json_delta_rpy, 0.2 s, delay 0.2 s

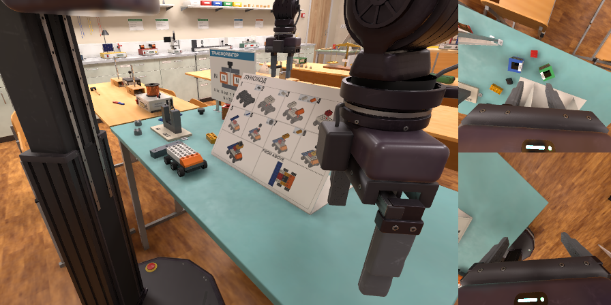R 457 -303 211, 0 0 -100, 0 -100 0, 110. L 422 443 250, -1 -1 -100, 87 -49 0, 46. Base. Camera 359 -520 402, -12 89 -44, 99 12 -2

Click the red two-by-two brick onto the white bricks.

{"right": {"position": {"x": 0.1, "y": 0.3, "z": 0.1}}, "left": {"position": {"x": 4.0, "y": 8.6, "z": -51.6}}}
